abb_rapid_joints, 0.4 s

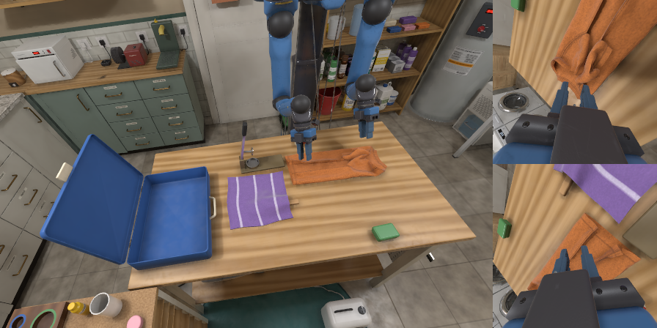R joints -1 6 123 1 -98 47, 536 -203 99, 50 2 -86, -61 -70 -37, 26. L joints -25 0 131 -14 -101 -56, 475 94 110, 54 2 -84, -81 -27 -53, 26. Torso joints 676. Base. Camera 1165 -481 837, -66 2 -75, 13 99 -8
T_ROB_R: MoveAbsJ [-1.2,5.7,122.9,0.7,-98.5,47.1], vmax, fine, tool0;
T_ROB_R: g_MoveTo 25.7;
T_ROB_L: MoveAbsJ [-24.7,0.0,131.0,-14.3,-100.6,-55.9], vmax, fine, tool0;
T_ROB_L: g_MoveTo 26.2;
Set_torso [676.1];
Set_base [0.0,0.0,0.0];

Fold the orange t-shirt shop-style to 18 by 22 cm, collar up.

T_ROB_R: MoveAbsJ [-7.0,11.5,117.2,-2.0,-103.1,15.7], vmax, fine, tool0;
T_ROB_R: g_MoveTo 31.7;
T_ROB_L: MoveAbsJ [-22.8,0.6,130.9,-12.4,-103.3,-44.6], vmax, fine, tool0;
T_ROB_L: g_MoveTo 30.7;
Set_base [0.0,0.1,0.0];
